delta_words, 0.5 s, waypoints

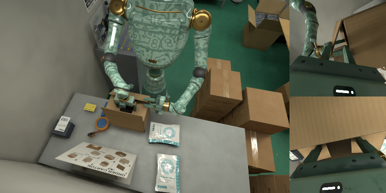R -135 871 403, -1 100 -5, 97 0 -23, 110. L -12 841 427, -96 8 27, -8 84 -53, 36. Base. Camera 1148, -2 87 49, 100 2 0

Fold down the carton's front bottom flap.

R down 1 tipaway 0 L left 3 up 5 near 17 tipnear 37 ccw 2 tipright 4 open 15 B500500500
